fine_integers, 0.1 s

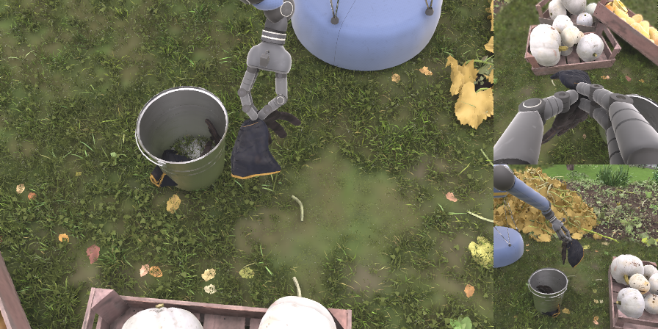R 540 -641 471, 55 -46 -70, -65 -76 -1, 0, tips 0 -7 174, 15 10 177, -15 14 177. Camera 1311 -914 1680, -47 13 -87, 38 92 -6
54024,-64093,47112,25058,-9425,10656,0,0,-719,17388,1517,1043,17730,-1517,1414,17670

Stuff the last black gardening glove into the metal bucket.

50435,-67973,48323,24355,-10475,10245,57,0,863,16571,1517,-447,17097,-1517,154,17168
